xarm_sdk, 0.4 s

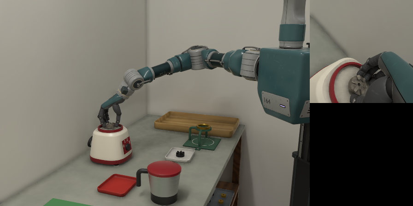R 543 -503 156, -1 0 -100, 91 -41 -1, 36, tips 15 21 125, 21 73 126, 4 71 125, -13 67 121, -28 69 109. Base. Camera 761 862 579, -29 -93 -23, -96 29 0
arm.set_servo_cartesian([542.9, -503.5, 156.2, -179.6, 0.4, 65.7])
arm.set_gripper_position(316)
arm.move_thumb(15.4, 21.4, 124.6)
arm.move_index(21.3, 73.2, 125.8)
arm.move_middle(3.7, 71.1, 124.6)
arm.move_ring(-12.8, 66.8, 121.1)
arm.move_little(-27.8, 68.9, 109.3)
base.move(0.0, 0.0, 0.0)

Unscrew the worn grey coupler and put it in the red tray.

arm.set_servo_cartesian([544.5, -501.9, 157.2, -180.3, 0.7, 23.1])
arm.set_gripper_position(426)
arm.move_thumb(15.4, 15.4, 124.6)
arm.move_index(21.3, 78.9, 125.8)
arm.move_middle(3.7, 78.1, 125.6)
arm.move_ring(-12.8, 79.0, 121.2)
arm.move_little(-27.8, 81.1, 109.3)
